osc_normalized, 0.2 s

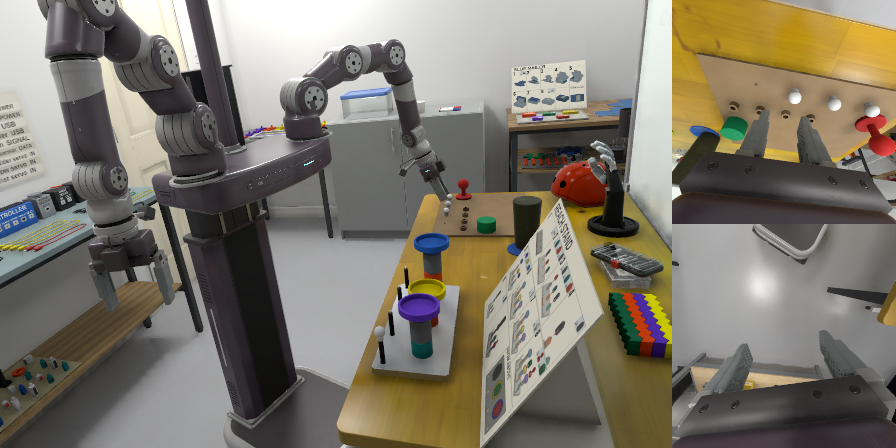R 173 -443 983, 0 -1 -100, 78 62 0, 94. L 258 592 832, 37 13 -92, -34 94 -1, 40. Base. Camera 930 -759 1364, -61 70 -37, 78 61 -13

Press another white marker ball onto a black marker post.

[0.000, 0.000, 0.000, 0.000, 0.000, 0.000, -1.00, -0.018, 0.059, -0.076, 0.000, 0.000, 0.000, 0.15, 0.000, 0.000, 0.000]
